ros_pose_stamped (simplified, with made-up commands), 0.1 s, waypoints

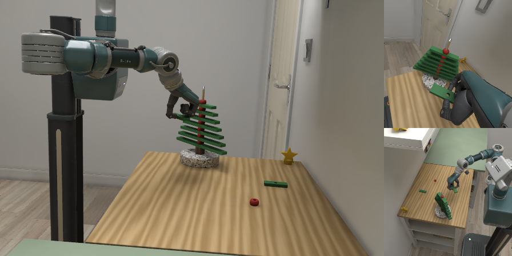R 346 -204 177, -16 21 -97, 82 57 -1, 10, tips 17 28 107, 18 63 108, 7 44 67, -10 41 60, -22 40 54. Base. Camera 439 -1417 409, -4 98 -21, 100 5 5
pose: {position: {x: 0.3459, y: -0.2041, z: 0.1767}, orientation: {x: -0.458, y: -0.879, z: -0.057, w: 0.119}}
gripper: {position: 0.0105}
thumb: {thumb_x: 0.0174, thumb_y: 0.0278, thumb_z: 0.1065}
index: {index_x: 0.0180, index_y: 0.0628, index_z: 0.1082}
middle: {middle_x: 0.0067, middle_y: 0.0438, middle_z: 0.0674}
ring: {ring_x: -0.0104, ring_y: 0.0411, ring_z: 0.0601}
little: {little_x: -0.0216, little_y: 0.0404, little_z: 0.0544}
base: {forward: 0.0000, left: 0.0000, turn_left: 0.000}

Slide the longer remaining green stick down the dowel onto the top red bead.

pose: {position: {x: 0.3720, y: -0.1751, z: 0.2217}, orientation: {x: -0.470, y: -0.872, z: -0.062, w: 0.119}}
gripper: {position: 0.0077}
thumb: {thumb_x: 0.0174, thumb_y: 0.0291, thumb_z: 0.1056}
index: {index_x: 0.0187, index_y: 0.0588, index_z: 0.1062}
middle: {middle_x: 0.0067, middle_y: 0.0438, middle_z: 0.0671}
ring: {ring_x: -0.0097, ring_y: 0.0405, ring_z: 0.0596}
little: {little_x: -0.0206, little_y: 0.0400, little_z: 0.0536}
base: {forward: 0.0006, left: -0.0006, turn_left: 0.000}
